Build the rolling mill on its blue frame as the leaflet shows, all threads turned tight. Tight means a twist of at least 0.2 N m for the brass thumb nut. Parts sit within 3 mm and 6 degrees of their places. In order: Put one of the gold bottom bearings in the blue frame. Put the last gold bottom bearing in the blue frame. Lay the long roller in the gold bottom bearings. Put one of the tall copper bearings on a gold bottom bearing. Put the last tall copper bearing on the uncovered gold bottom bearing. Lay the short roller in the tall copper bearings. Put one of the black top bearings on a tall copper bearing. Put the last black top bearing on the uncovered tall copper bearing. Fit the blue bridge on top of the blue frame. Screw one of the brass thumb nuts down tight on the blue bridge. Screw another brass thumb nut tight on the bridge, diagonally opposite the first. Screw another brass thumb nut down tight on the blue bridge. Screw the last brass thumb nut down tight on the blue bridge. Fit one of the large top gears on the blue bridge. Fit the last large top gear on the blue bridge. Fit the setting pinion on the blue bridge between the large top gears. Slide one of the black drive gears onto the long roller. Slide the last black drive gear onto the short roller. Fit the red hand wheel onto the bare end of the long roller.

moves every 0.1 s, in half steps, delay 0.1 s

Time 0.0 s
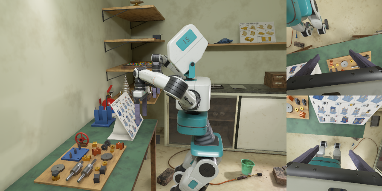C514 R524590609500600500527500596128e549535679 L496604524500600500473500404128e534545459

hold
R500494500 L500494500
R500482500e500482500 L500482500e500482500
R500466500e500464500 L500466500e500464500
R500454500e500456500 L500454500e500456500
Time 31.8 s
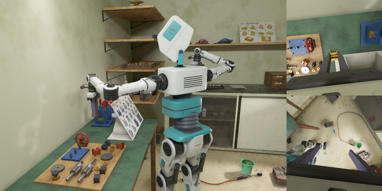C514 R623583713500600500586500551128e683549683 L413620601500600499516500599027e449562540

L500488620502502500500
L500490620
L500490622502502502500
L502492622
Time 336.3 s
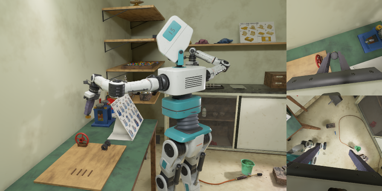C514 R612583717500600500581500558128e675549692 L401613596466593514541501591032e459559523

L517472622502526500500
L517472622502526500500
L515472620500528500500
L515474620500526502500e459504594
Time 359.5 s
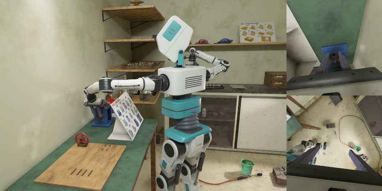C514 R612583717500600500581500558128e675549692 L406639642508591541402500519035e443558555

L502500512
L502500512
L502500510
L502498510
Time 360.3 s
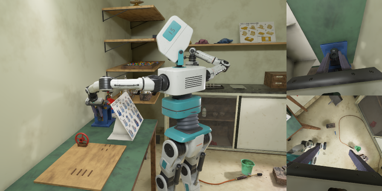C514 R612583717500600500581500558128e675549692 L407639647508591541402501518035e442558560

L502498510
L502498510
L502498508
hold
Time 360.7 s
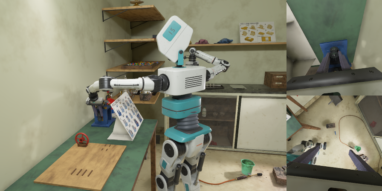C514 R612583717500600500581500558128e675549692 L407639649508591541402501518035e442558561

hold
hold
L500500500500500500513
hold
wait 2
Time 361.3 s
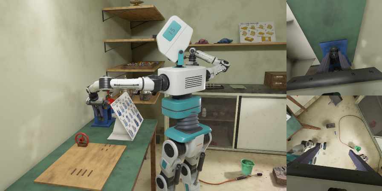C514 R612583717500600500581500558128e675549692 L407639649508591541402500518048e442558561

hold
L500500498
L500490494
L498472488
L496452480
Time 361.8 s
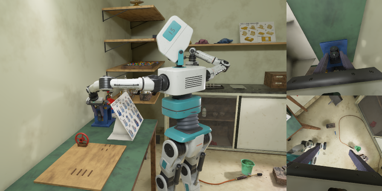C514 R612583717500600500581500558128e675549692 L407638648508591541402500518048e442557559

L496434472
L494434462496502500507
L492456444490502502500
L489482420482500504519
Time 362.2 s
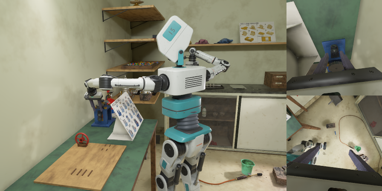C514 R613583717500600500581500558128e675549692 L406624641507592539402500518051e444555552

L487500396474500504500
L487510380468502506513
L485512374468502506500
L485510372468502506512
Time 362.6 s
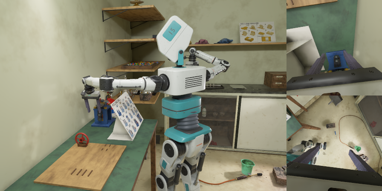C514 R612583717500600500581500558128e675549692 L403625617504598520402500519080e447556543

L483508370466502506500
L483508372466502506513
L485508372466502508500
L485506374466502508511
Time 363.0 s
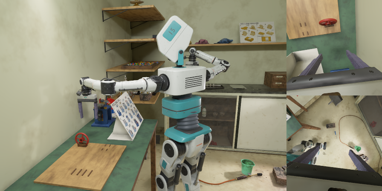C514 R612583717500600500581500558128e675549692 L400626589499600496402500520105e451560534

L485506382470502506500
L489512406476502504500
L492522444486500502500
L496526476494500502500
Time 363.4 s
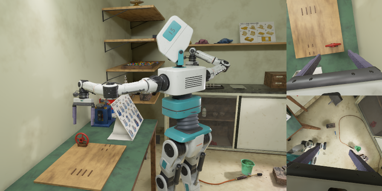C514 R612583717500600500581500558128e675549692 L397629566495597477402500521116e454563529

L498520492
L500512498
hold
hold
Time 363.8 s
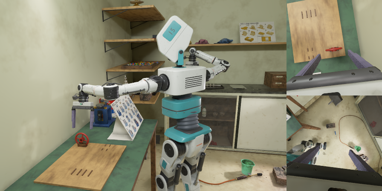C514 R612583717500600500581500558128e675549692 L397633564494597475402500521116e455563528

hold
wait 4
L498514496498498500500
L498530492
L498544488
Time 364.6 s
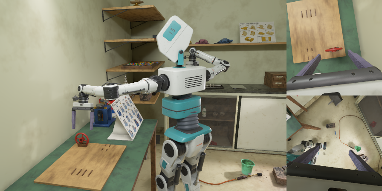C514 R612583717500600500581500558128e675549692 L397636563495597474402500520116e454563529

L498554486
L498558484
L498556486
L498542488
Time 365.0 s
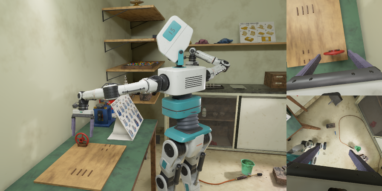C514 R612583717500600500581500558128e675549692 L396647560495596474402500520116e454564529

L498528492
L498514496
hold
hold
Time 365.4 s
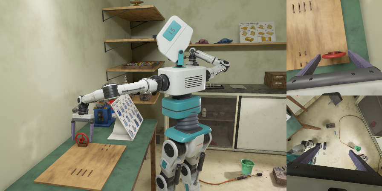C514 R612583717500600500581500558128e675549692 L396652558495597474402500520116e454564530

L502500502500500500460
L500500502500500500460
L500500500500500500460
L500500500500500500460
L500500500500500500490
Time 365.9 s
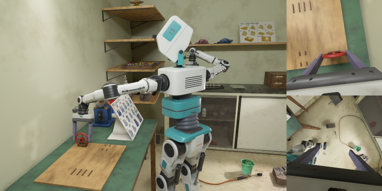C514 R612583717500600500581500558128e675549692 L396652559495597474402500520096e454564530

L500500500500500500490
L500500500500500500490
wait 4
L500500500500500500521
hold
hold
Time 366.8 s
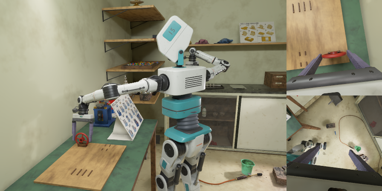C514 R612583717500600500581500558128e675549692 L396652559494597474402500520117e454564530

hold
L500488502
L502470508
L504448514
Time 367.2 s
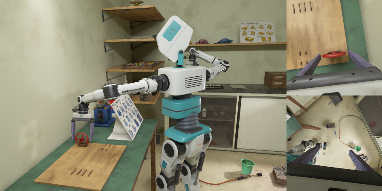C514 R612583717500600500581500558128e675549692 L396650559494597474402500520117e454564529

L504428518
L504430518
L504448514
L500466508
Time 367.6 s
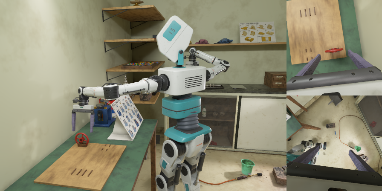C514 R613583717500600500581500558128e675549692 L397636563494597475402499520117e455563528

L500482504
L500492502
L500496502
hold
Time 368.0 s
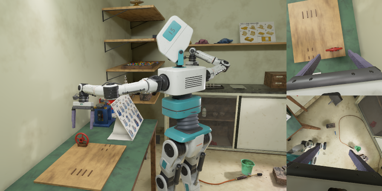C514 R612583717500600500581500558128e675549692 L397632564494597474402500520117e454563529

hold
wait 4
L500516496500500498500
L500532492
L500546488
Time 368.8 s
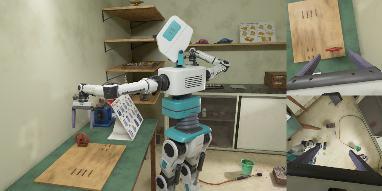C514 R613583717500600500581500558128e675549692 L397635563495597474402501520117e454563529

L498554486
L498558484
L496556486
L496544488
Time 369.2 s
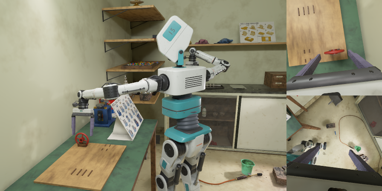C514 R612583717500600500581500558128e675549692 L397645560496597474402501520117e454563529

L498530492
L500516496
hold
hold
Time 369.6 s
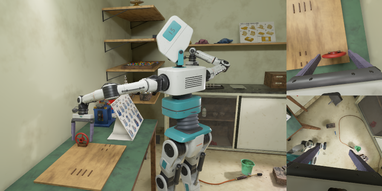C514 R612583717500600500581500558128e675549692 L396652559495597474402501520117e454563530

L500498500500500500460
L500500500500500500460
L500500500500500500460
hold
L500500500500500500460
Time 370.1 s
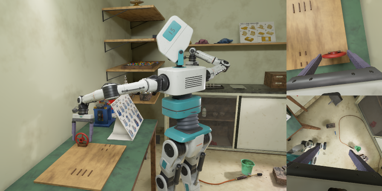C514 R612583717500600500581500558128e675549692 L396652559495597474402501520095e454563530

L502500500500500500490
L502500500500500500490
L500500500500500500490
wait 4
L502500500500500500521
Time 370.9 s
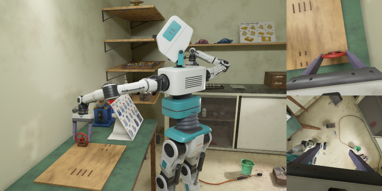C514 R612583717500600500581500558128e675549692 L396652559495597474402501520096e454563530

hold
hold
hold
L500490502
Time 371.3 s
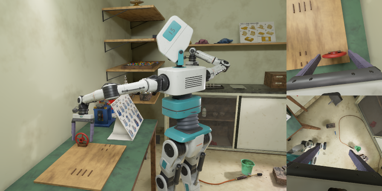C514 R612583717500600500581500558128e675549692 L396652559495597474402501520117e454563530

L500470508
L502448514
L504428520
L504428518
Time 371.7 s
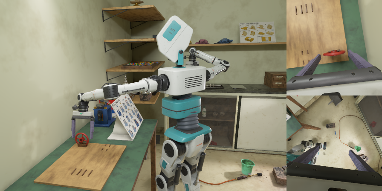C514 R612583717500600500581500558128e675549692 L396646560495597475402500520117e454563529

L504446512
L502468508
L500482506
L500492504
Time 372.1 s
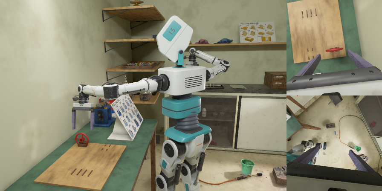C514 R612583717500600500581500558128e675549692 L397633564495597475402500520117e454563529

hold
L500500500
hold
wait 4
L500514496
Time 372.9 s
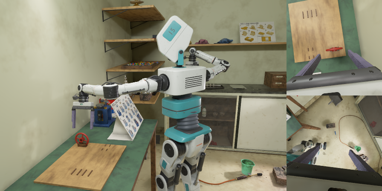C514 R612583717500600500581500558128e675549692 L397632564495597474402501520117e454563529

L498530492
L496546488502500500500
L496554486
L496558484
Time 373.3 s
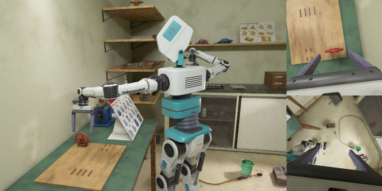C514 R612583717500600500581500558128e675549692 L397642561495597475402501520117e454563529

L496556486
L498544488
L498528492
L500514496
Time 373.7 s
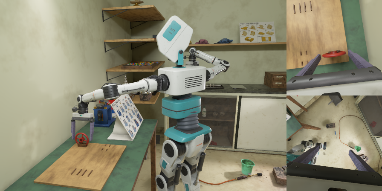C514 R612583717500600500581500558128e675549692 L396652559495597475402500520117e454563530

hold
hold
L500500500500500502460
L498500500500500502460
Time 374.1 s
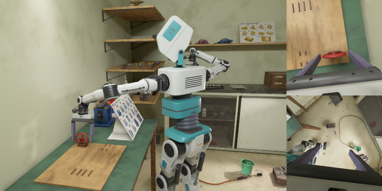C514 R612583717500600500581500558128e675549692 L396652559495597475402500520117e454563530

L500500500500500500460
L500500500500500500460
L500500502500500500490
L500500500500500498490
L500500500500500498490
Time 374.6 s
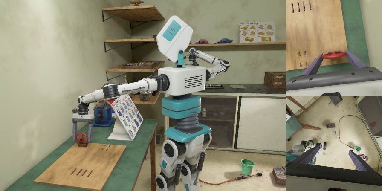C514 R612583717500600500581500558128e675549692 L396652559494597475402500520096e454563530

hold
hold
hold
hold
L500500500500500500521
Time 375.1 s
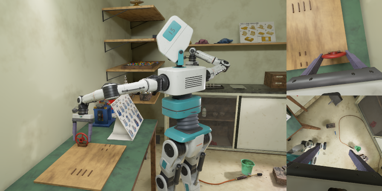C514 R612583717500600500581500558128e675549692 L396652559495597475402500520096e454563530

hold
hold
hold
L502488504
L502470508
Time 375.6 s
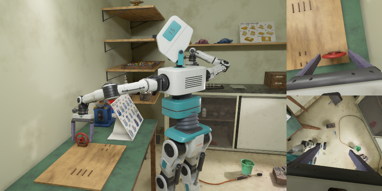C514 R612583717500600500581500558128e675549692 L396652559495597475402500520117e454563530

L502448514
L504430520
L506430518
L504446512
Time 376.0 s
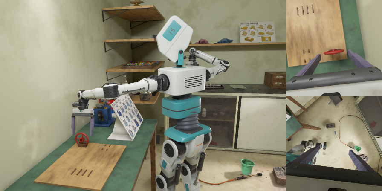C514 R612583717500600500581500558128e675549692 L397639562495597475402500521117e455563528

L502466508
L500482506
L500492504
hold
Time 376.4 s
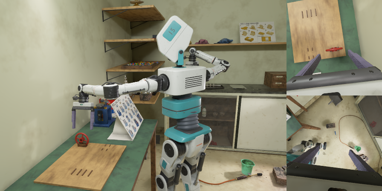C514 R612583717500600500581500558128e675549692 L397633564495597475402500521117e455562529

hold
hold
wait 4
L500514496
L498530492
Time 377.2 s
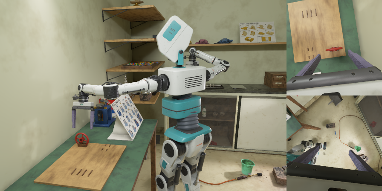C514 R613583717500600500581500558128e675549692 L397634564495597475402500521117e455562529

L496546486
L496556484
L496558484
L498554486
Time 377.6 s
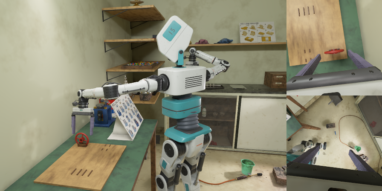C514 R612583717500600500581500558128e675549692 L396643561495597475402500520117e454563529

L498544490
L498530492
L500514496
hold
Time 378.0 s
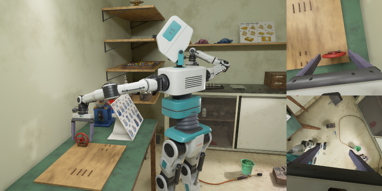C514 R612583717500600500581500558128e675549692 L396652559495597475402500520117e454563530

hold
L498500500500500502460
L498500500500500500460
L500500500500500500460
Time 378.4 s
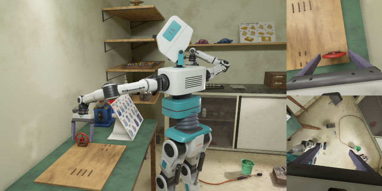C514 R612583717500600500581500558128e675549692 L396652559494597475402500520117e454563529

hold
L500500500500500500460
L500500500500500500490
L500500500500500500490
L500500500500500500490
hold
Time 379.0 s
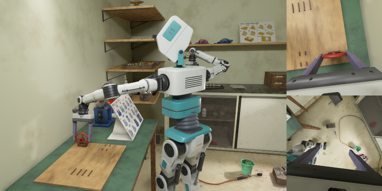C514 R612583717500600500581500558128e675549692 L396652559494597475402500520096e454563530

hold
hold
hold
L500500500500500500521
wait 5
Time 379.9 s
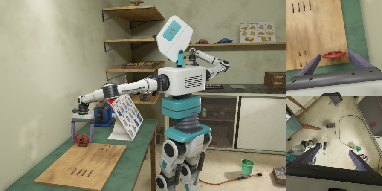C514 R612583717500600500581500558128e675549692 L396652559494597475402500520117e454563530

L500488502
L502470508
L504448514
L504428520
